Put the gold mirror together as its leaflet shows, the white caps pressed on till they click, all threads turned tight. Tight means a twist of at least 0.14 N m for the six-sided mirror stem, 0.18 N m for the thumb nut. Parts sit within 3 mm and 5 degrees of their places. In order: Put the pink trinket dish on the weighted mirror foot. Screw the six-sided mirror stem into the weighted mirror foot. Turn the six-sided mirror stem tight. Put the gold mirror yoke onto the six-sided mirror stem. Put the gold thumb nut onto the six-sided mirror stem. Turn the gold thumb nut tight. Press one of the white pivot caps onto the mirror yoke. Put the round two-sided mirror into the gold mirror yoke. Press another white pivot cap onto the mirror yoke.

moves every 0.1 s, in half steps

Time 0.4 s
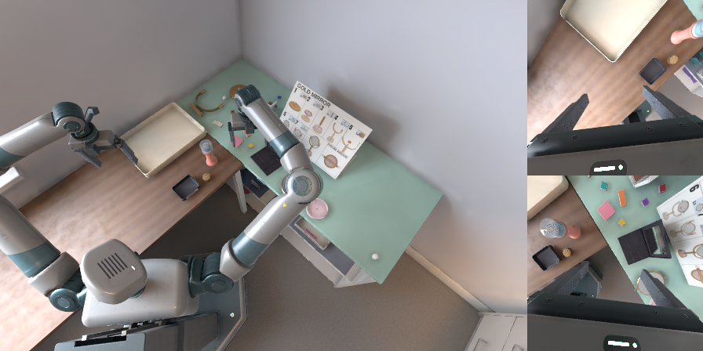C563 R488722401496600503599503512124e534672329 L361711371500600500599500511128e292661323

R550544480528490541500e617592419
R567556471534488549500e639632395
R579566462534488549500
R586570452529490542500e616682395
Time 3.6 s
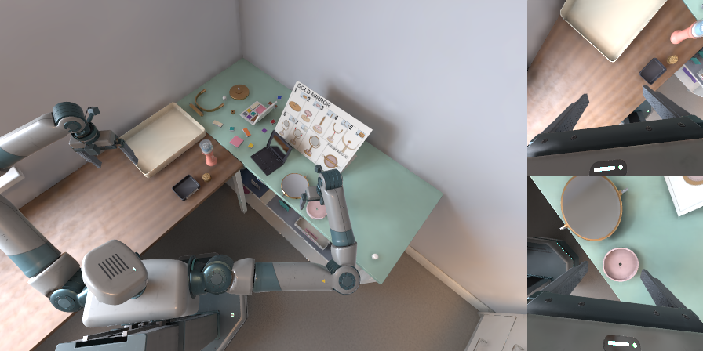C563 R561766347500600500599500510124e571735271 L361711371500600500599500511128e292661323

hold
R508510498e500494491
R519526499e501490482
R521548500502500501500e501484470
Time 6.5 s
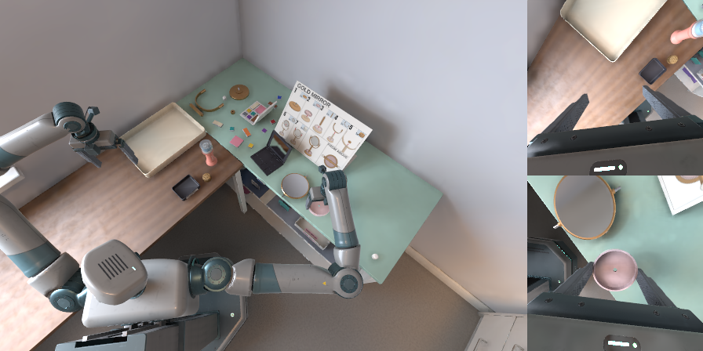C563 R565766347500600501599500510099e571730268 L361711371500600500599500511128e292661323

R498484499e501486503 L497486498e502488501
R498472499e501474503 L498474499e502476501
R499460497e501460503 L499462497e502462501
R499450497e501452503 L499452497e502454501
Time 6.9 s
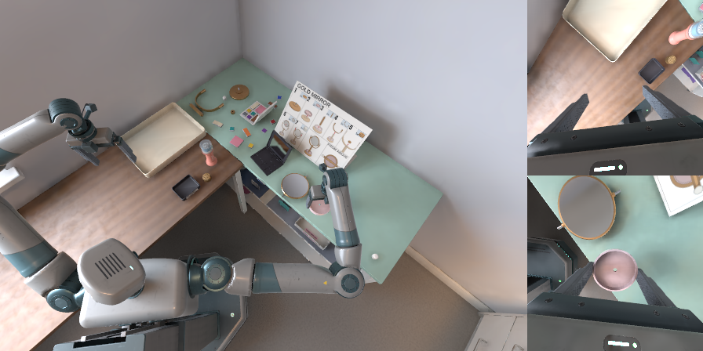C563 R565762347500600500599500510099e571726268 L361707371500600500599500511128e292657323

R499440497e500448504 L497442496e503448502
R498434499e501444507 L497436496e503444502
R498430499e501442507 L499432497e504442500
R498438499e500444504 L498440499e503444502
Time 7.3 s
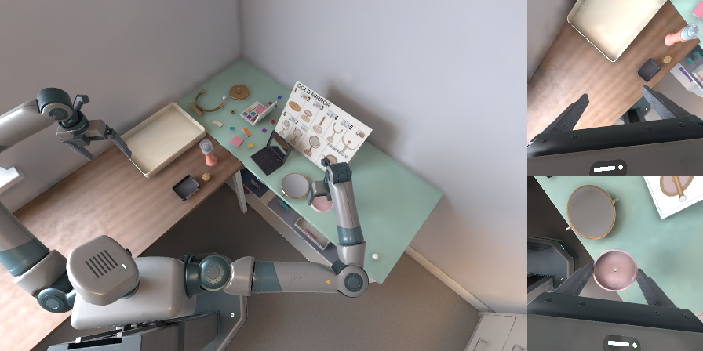C563 R565751347500600501599500510099e571717268 L361696371500600500599500511128e293648323

R499442497e501444503 L498444499e503446502
R499444497e501446503 L497446498e501448503
R497442496e501446503 L497444496e501446503
R497440498e500444504 L497440496e501444503
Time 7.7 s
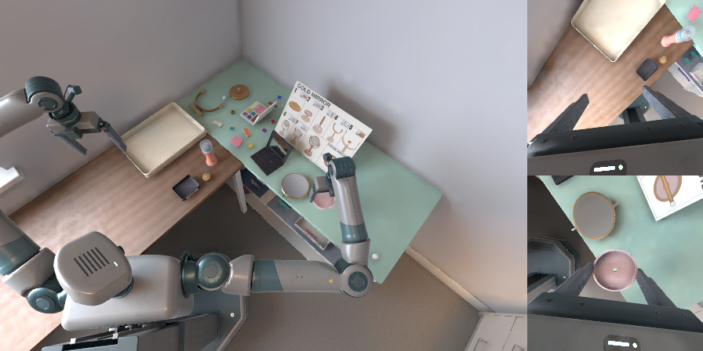C563 R565742347500600501599500510099e571708268 L361687371500600500599500511128e293639323

R497438498e500442504 L499440497e503442502
R498442499e501442503 L499442497e503444502
R499444497e501444503 L499446497e503446504
R499444497e501444503 L497444496e501446503
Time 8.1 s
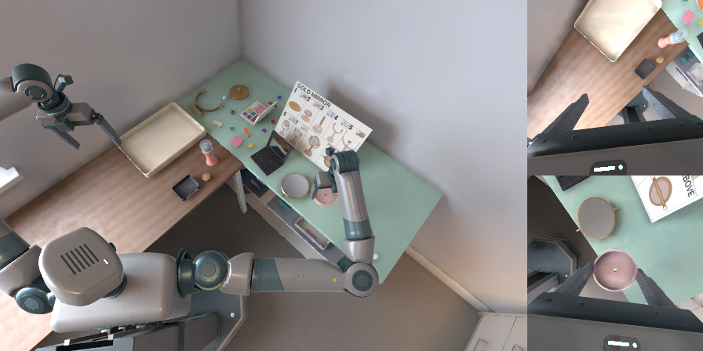C563 R565733347500600500599500510099e571699268 L361678371500600500599500511128e293630323

R499440497e501444503 L497442498e501446503
R498442499e501444503 L497444498e501446503
R497442498e501442503 L498444499e503446504
R497442498e501444503 L499444497e503446504
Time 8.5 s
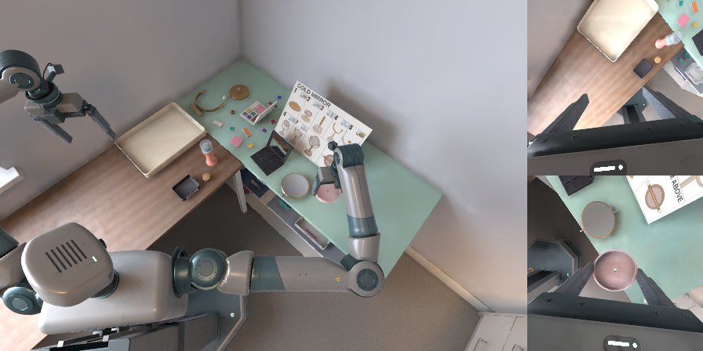C563 R565724347500600501599500510099e571690268 L361669371500600500599500511128e293621323

R499442497e501444503 L499444497e503444502
R499440497e500444504 L497442496e503444502
R499442497e501444503 L497444496e502446501
R497442498e500446504 L497444496e501448503
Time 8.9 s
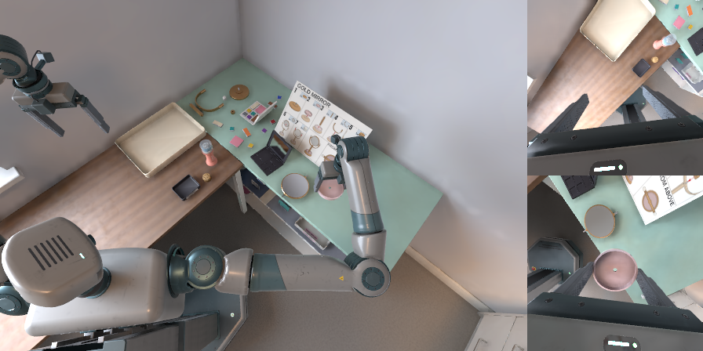C563 R565715347500600501599500510099e571681268 L361660371500600500599500511128e293612323

R497442498e500446504 L497444498e501448503
R497444498e500446504 L497446498e503446504
R499444497e501444503 L497446498e503446504
R499448497e500444500 L497450496e501448503
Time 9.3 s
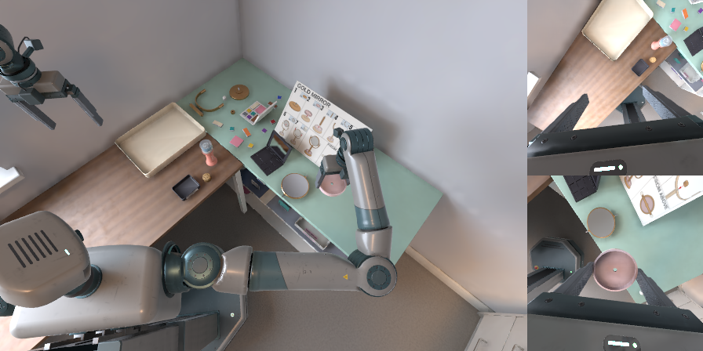C563 R565706347500600500599500510099e571672268 L361651371500600500599500511128e293603323

R499454497e501446498 L499458497e500450504
R497466496e500458500 L499468497e500462504
R497478498e500474500 L497480496
hold
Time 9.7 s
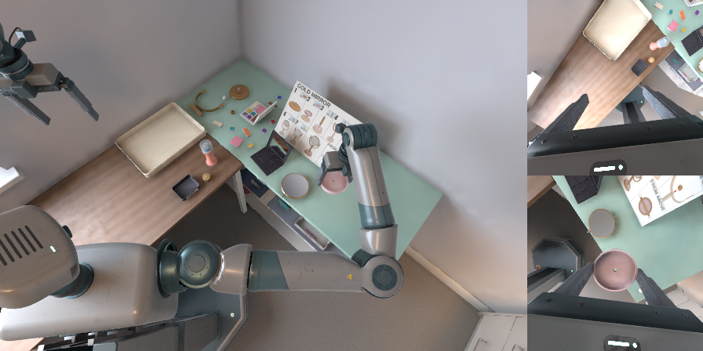C563 R565701347500600501599500510099e571665268 L361646371500600500599500511128e292596323

hold
R499494497
hold
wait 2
B502497503
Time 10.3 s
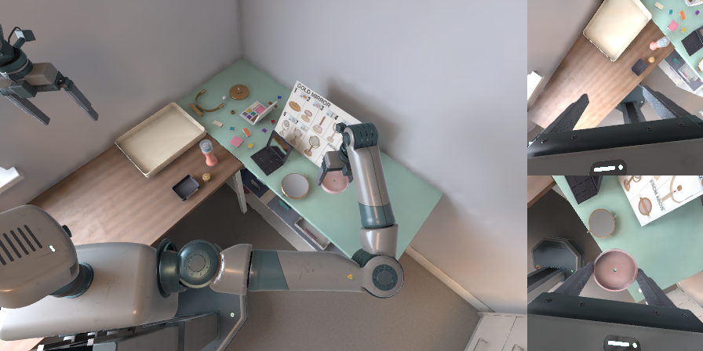C563 R565701347500600501599500510099e571664267 L361646371500600500599500511128e292595323

B506490509
B511480518
B517471528
B523463536
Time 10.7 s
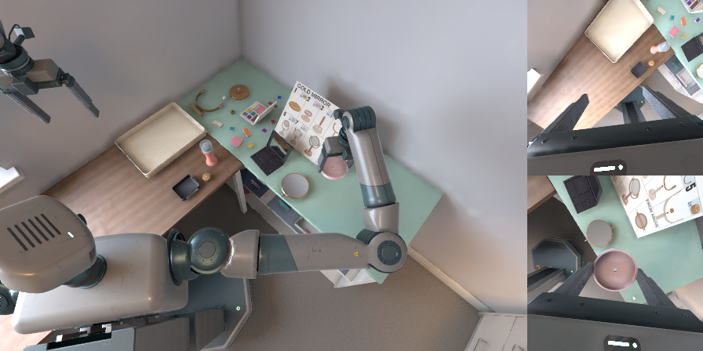C563 R567701364500600501599499517099e577664282 L361646374500600500598500517128e296596323

B527456542
B531451547
B533447551
B534445553
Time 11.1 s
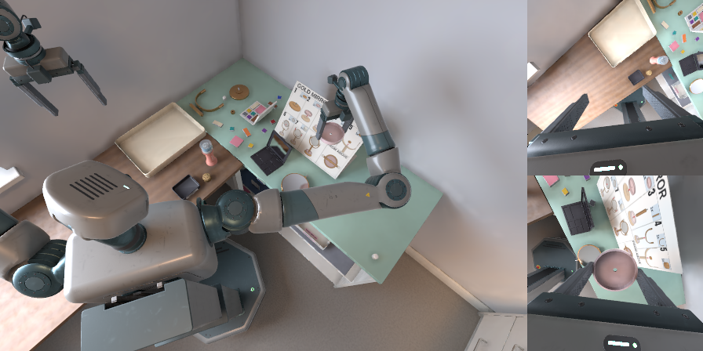C563 R568701404500600501595500532099e589664322 L364646383500600500595500532128e306595322

B535445553
L497498496 B534447552
B531450549
B528455544
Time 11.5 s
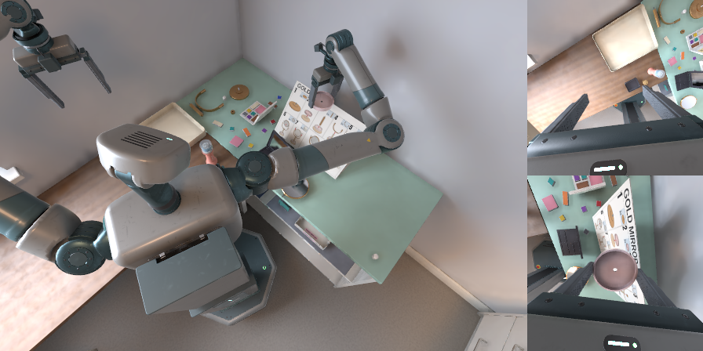C563 R563701445500600500589500546099e597664368 L364646393500600499589500546128e316596323

B524462538
B519469530
B513477522
B508487513
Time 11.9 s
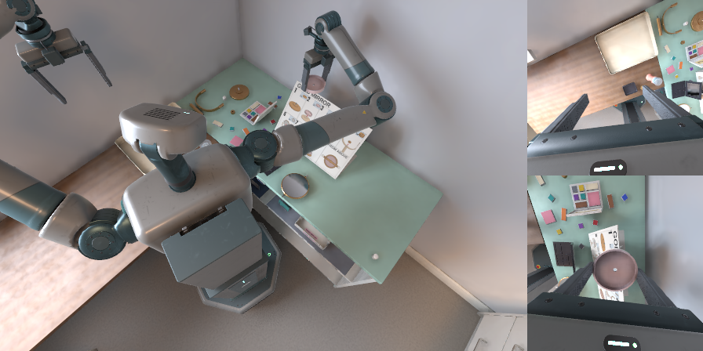C563 R557701467500600500585500553099e598664396 L364646398500600499585500553128e322596324

hold
hold
hold
hold
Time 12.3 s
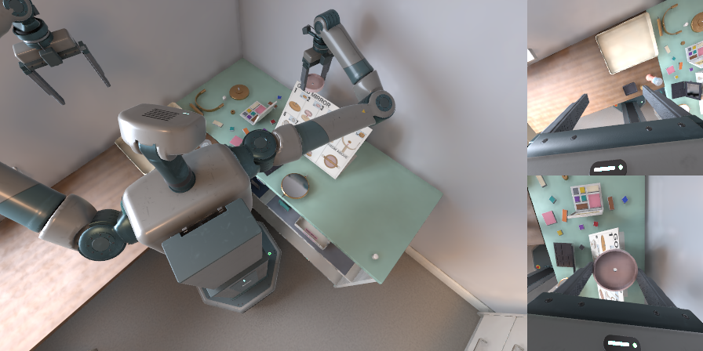C563 R556700466500600501585499553099e597664398 L363646397500600500584500554128e323595324

hold
hold
hold
hold
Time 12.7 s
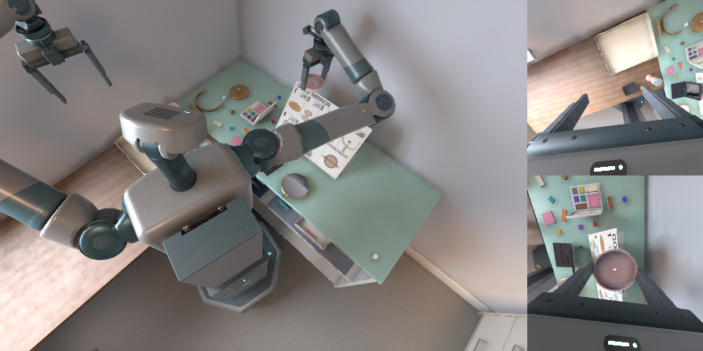C563 R557701467500600500585500553099e597664398 L363646398500600500584500554128e323595325

R486496504 L498498495
R470500517502500501500
R441504540503498504500
R414506559506496506500
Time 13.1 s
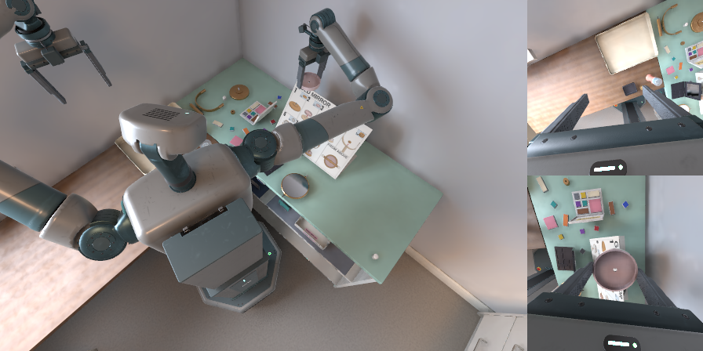C563 R551702471499600501584500554099e596664402 L364646398500600500584500554128e323595325

R391506572507496508500
R381508577507496508500
R377514580507496508500
R380524584508496507500
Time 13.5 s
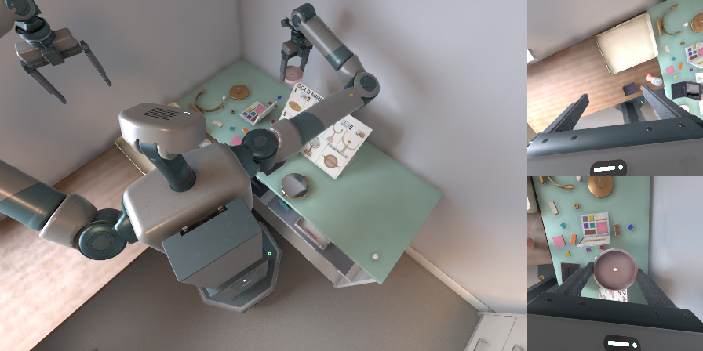C563 R532704485495600504583502556099e587662416 L363646398500600500584500554128e323595325

R385542582506496506500
R392558582505496503500
R400570579e424506579
R405576580e420508577 Le500498504
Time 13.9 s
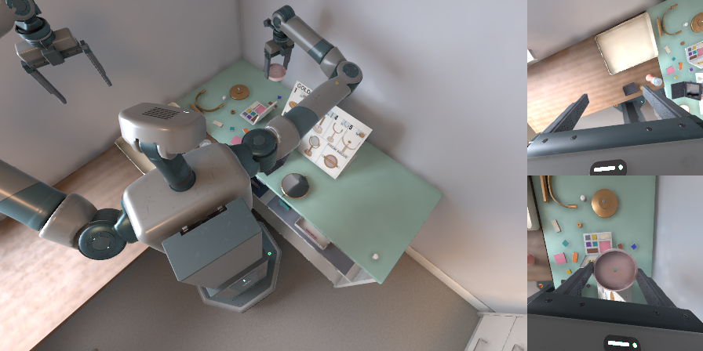C563 R515714499493600506582502558099e576663430 L363646398500600500584500554128e323595325

R406578578502498501500e417514575
R407582576503496499500e411518572
R408584574
R407584572501498498500
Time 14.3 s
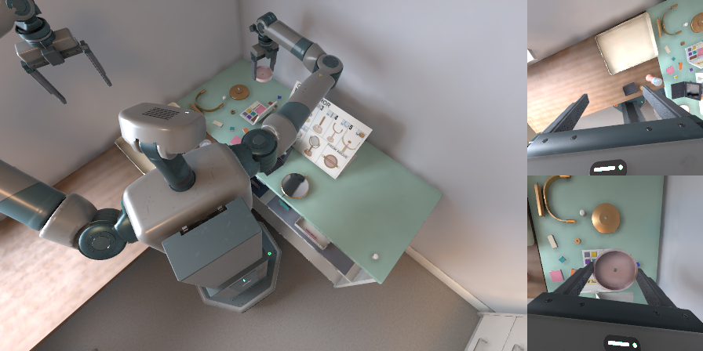C563 R499728512493600505581502559099e561665442 L363646398500600500584500554128e323595325

R407586567499500497500
R405588563498500495500
R404592561497500494500
R402594560498500492500
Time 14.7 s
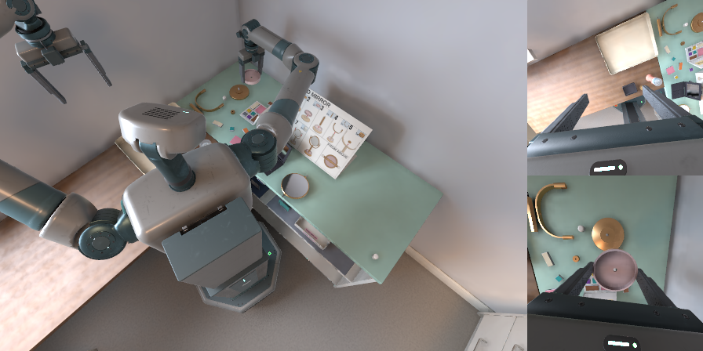C563 R483743523496600502581502559099e542671453 L363646398500600500584500554128e323595325

R406594557498502492500
R411592553498502492500e334542538
R428586542
R448576531500500496500
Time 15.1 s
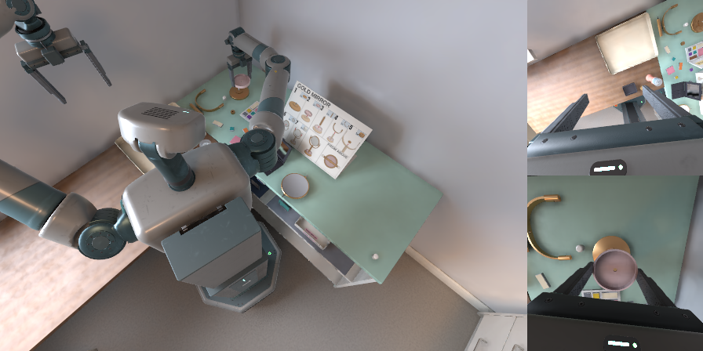C563 R469759532499600500581501558099e517678460 L363646398500600500584500554128e323595325

R472558517
R490540506501500498500
R497520501
hold
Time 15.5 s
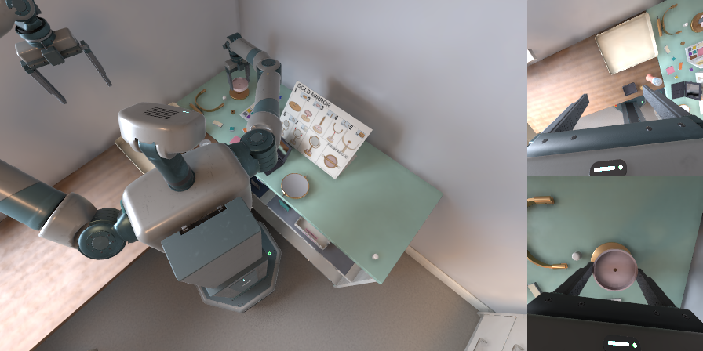C563 R467765534500600500581500558099e508682460 L363646398500600500584500554128e323595325

hold
hold
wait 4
R502494497
hold
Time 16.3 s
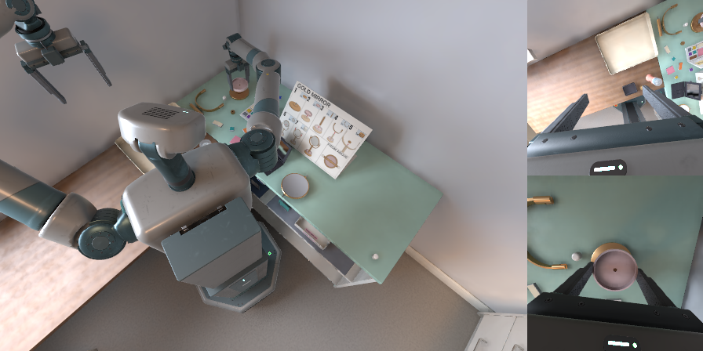C563 R467766534500600500581500558099e508682460 L363646398500600500584500554128e323595325

hold
hold
R498496492
R494496490
R491498488
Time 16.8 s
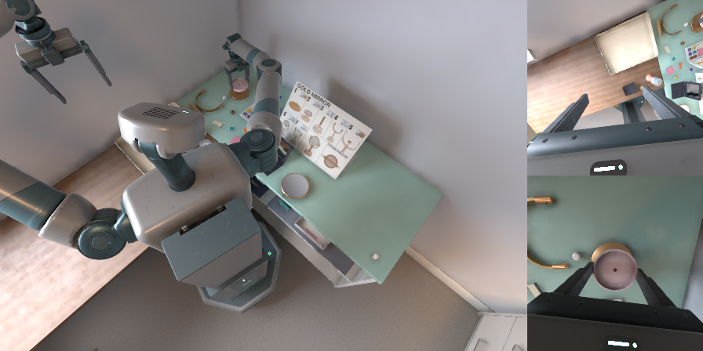C563 R467766533500600500581500558099e508682460 L363646398500600500584500554128e323595325

R491498488
R491498491
hold
hold
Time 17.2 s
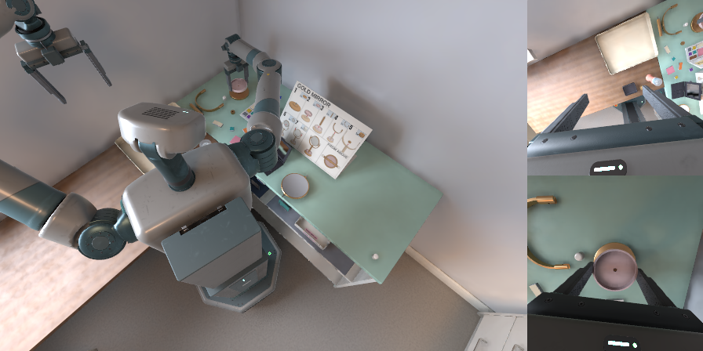C563 R465766532500600500581500558099e509682460 L363646398500600500584500554128e323595325

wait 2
R500498496
R500502496500502500500
R500506496
R500508496
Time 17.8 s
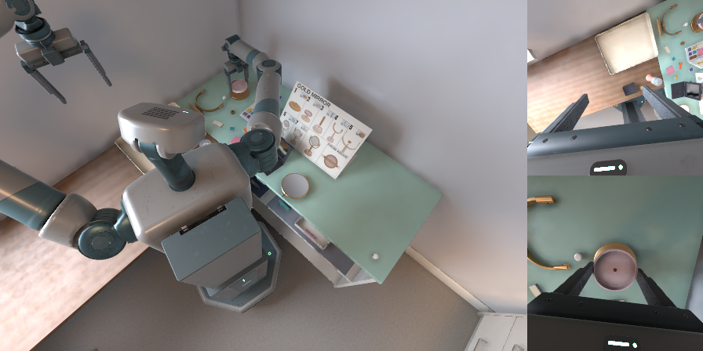C563 R466767532500600500582500558099e508683460 L363646398500600500584500554128e323595325

R499508497500500500500
R499508497
R499508497
R500508496
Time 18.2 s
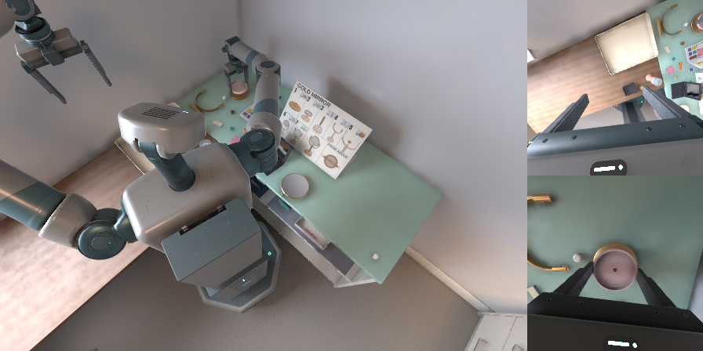C563 R465769532500600500582500558099e507684460 L363646398500600500584500554128e323595325

R500508496
R500508496
R500508496
R500508496
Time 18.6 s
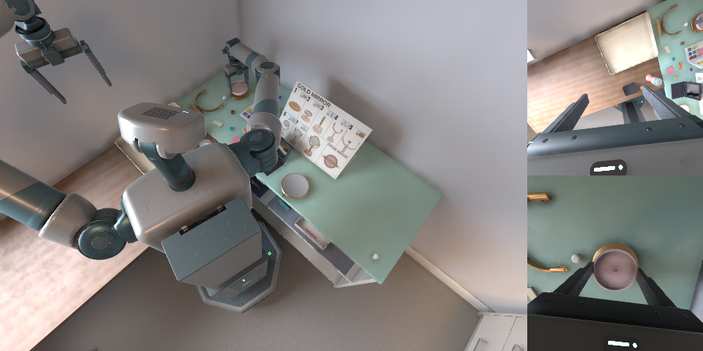C563 R465771532500600500582500558099e507685460 L363646398500600500584500554128e323595325

R499508497
R499508497
R499506497
hold
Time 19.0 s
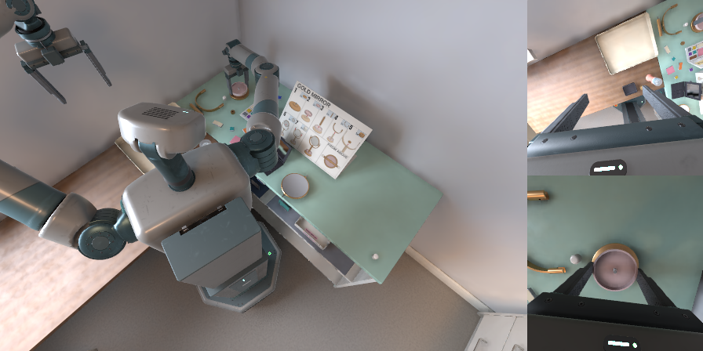C563 R465773532500600500582500558099e506686460 L363646398500600500584500554128e323595325

hold
hold
R500500496500500500525
R500496496
R500484496
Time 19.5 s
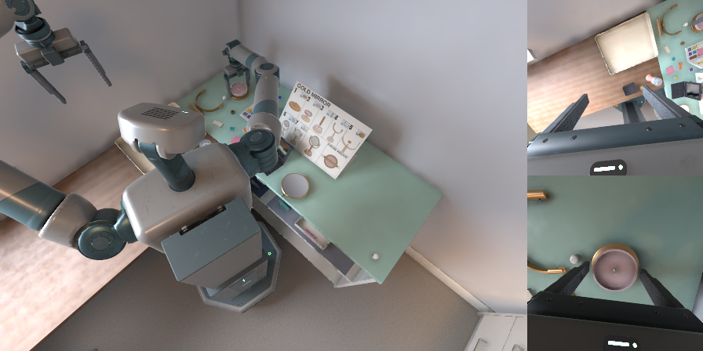C563 R465773532500600500582500558124e506686459 L363646398500600500584500554128e323595325

R497466496
R488450489
R474444476500498500500
R449454455500496500500e503476506
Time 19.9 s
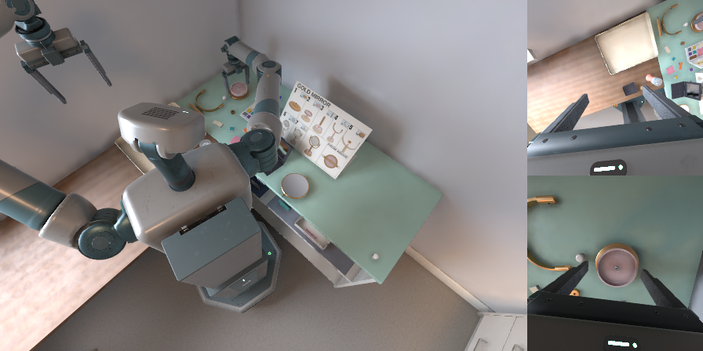C563 R464767531500600500582500558124e509683460 L363646398500600500584500554128e323595325

R423470436500494500460e494480506
R399488418498492499460
R387498407498490499460
R379502400499490502460
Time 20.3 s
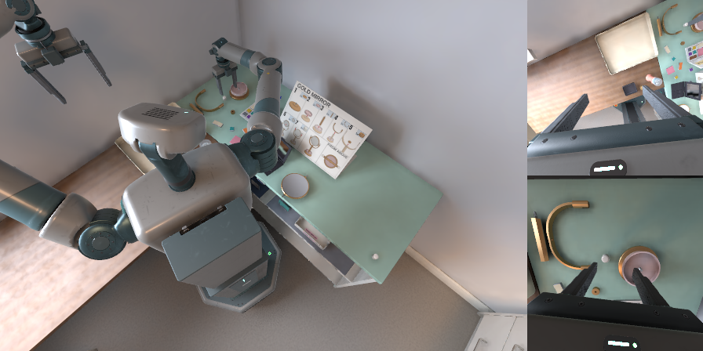C563 R449764520501600500579499561083e508681460 L363646398500600500584500554128e323595325

R379504400499490502460
R381504401499492502474
R382504404499492502500e434510499
R385506406500492500500e425506499
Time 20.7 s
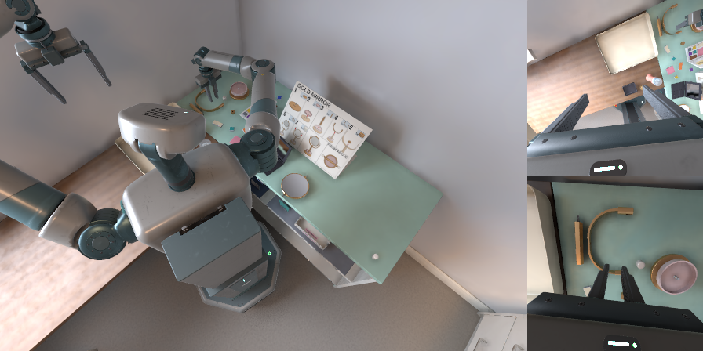C563 R429765504500600500576500565028e501683460 L363646398500600500584500554128e323595325

R391504411500490500500
R410504427
R435500448499494502500
R463500468
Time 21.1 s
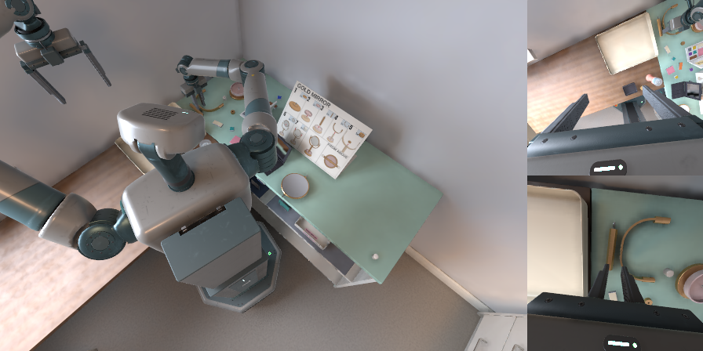C563 R413766492501600500573499568028e491684460 L363646398500600500584500554128e323595325

hold
hold
hold
hold
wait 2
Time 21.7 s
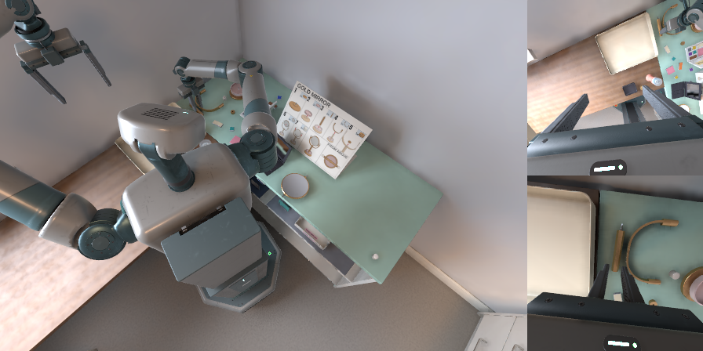C563 R411766490500600500572500569028e490684460 L363646398500600500584500554128e323595325

R500498500
hold
hold
R501498498
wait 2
R501514498
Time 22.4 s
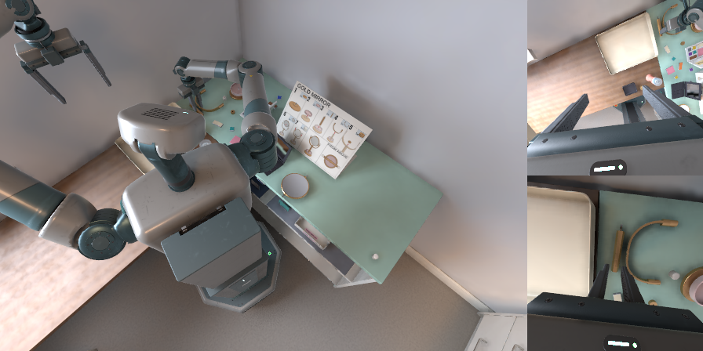C563 R411766491500600500572500569028e490684460 L363646398500600500584500554128e323595325

R504530497
R504552497
R504562497
R504556497
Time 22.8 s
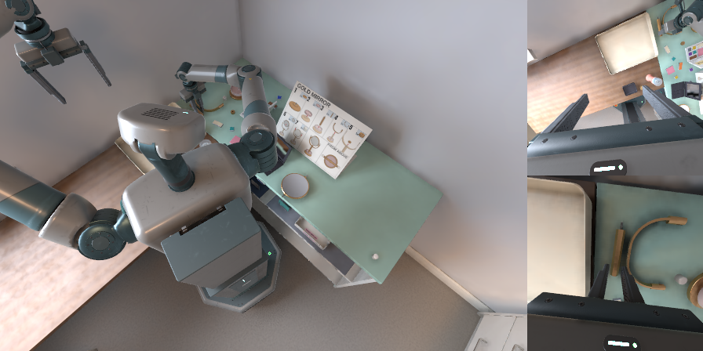C563 R411775491500600499572500569028e489688459 L363646398500600500584500554128e323595325

R501540498
R501522498
hold
hold
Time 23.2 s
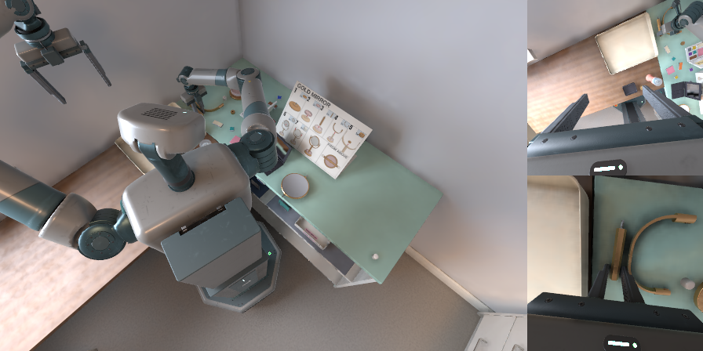C563 R411779491500600500572500569028e488691458 L363646398500600500584500554128e323595325

hold
R501498498500500500480
hold
hold
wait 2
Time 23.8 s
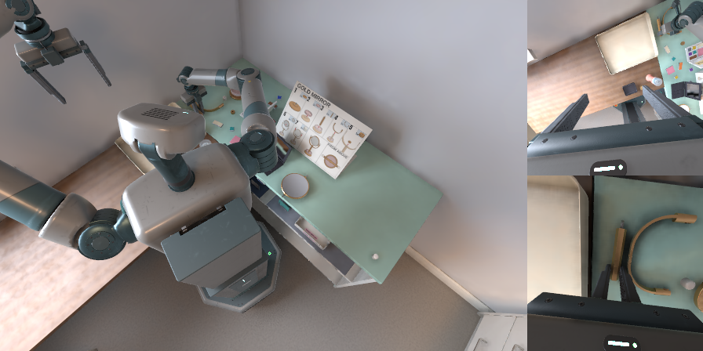C563 R411779491500600500572500569020e488692458 L363646398500600500584500554128e323595325

hold
R501494498
R501474498
R501450498e498468508
R501430498e501460510
R501426498
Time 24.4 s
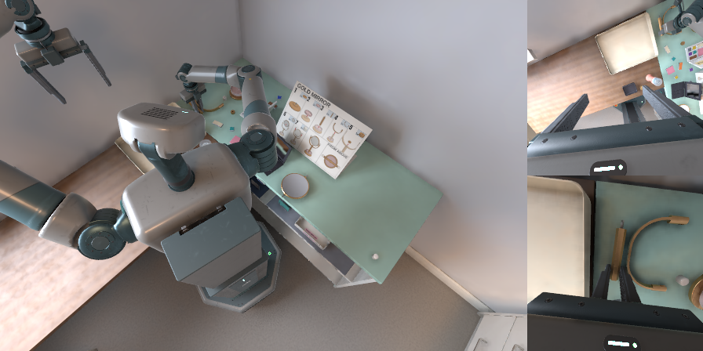C563 R411773491500600500572500569020e489688459 L363646398500600500584500554128e323595325

R500444496
hold
hold
hold
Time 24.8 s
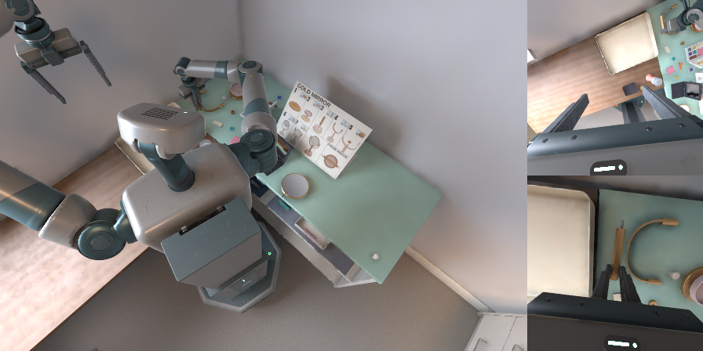C563 R411767491500600500572500569020e490684460 L363646398500600500584500554128e323595325

hold
hold
R492486482497488505500 L502514501505490496460
R481474464493474512500 L502532508508476491460
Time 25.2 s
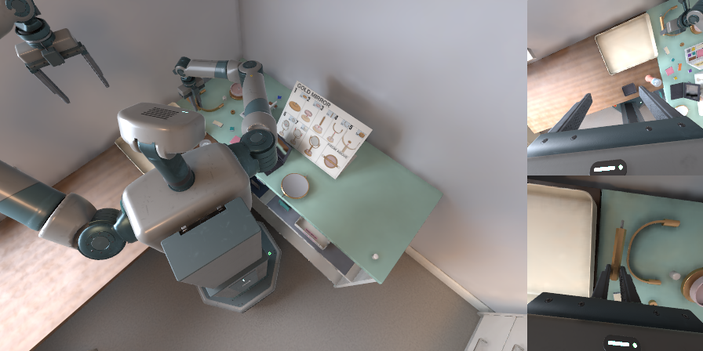C563 R411766490499600499571501570020e490684460 L363646398501600500584499555111e323595324

R462454433486450524500 L503566520515454481460
R448436404480430535500 L503594531521434471460
R436420381479414546500 L505616540524420461469e438564463
R430410371480408555500 L506624542523414455500e437570458
